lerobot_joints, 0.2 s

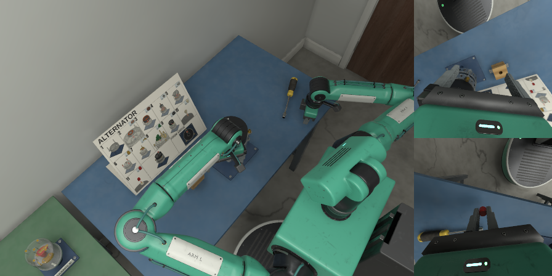R joints 111 112 -118 140 79 -91 12, 283 -463 60, 0 0 -100, -31 95 0, 17. L joints 106 18 -87 116 -73 90 -121, 412 -16 232, 0 0 -100, 62 78 0, 110. Torso joints 585. Camera 146 429 1306, 30 -40 -87, -82 -58 -2
{"right_j1.pos": 111.2, "right_j2.pos": 112.1, "right_j3.pos": -117.6, "right_j4.pos": 139.9, "right_j5.pos": 78.8, "right_j6.pos": -90.6, "right_j7.pos": 11.7, "right_grip.pos": 15, "left_j1.pos": 106.1, "left_j2.pos": 18.1, "left_j3.pos": -87.1, "left_j4.pos": 115.7, "left_j5.pos": -73.2, "left_j6.pos": 90.3, "left_j7.pos": -120.5, "left_grip.pos": 100, "t1.pos": 584.8}

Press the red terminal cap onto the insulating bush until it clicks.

{"right_j1.pos": 115.0, "right_j2.pos": 106.9, "right_j3.pos": -114.7, "right_j4.pos": 140.7, "right_j5.pos": 84.9, "right_j6.pos": -94.9, "right_j7.pos": 17.2, "right_grip.pos": 0, "left_j1.pos": 106.0, "left_j2.pos": 18.1, "left_j3.pos": -87.2, "left_j4.pos": 115.7, "left_j5.pos": -73.2, "left_j6.pos": 90.3, "left_j7.pos": -120.6, "left_grip.pos": 100, "t1.pos": 585.3}
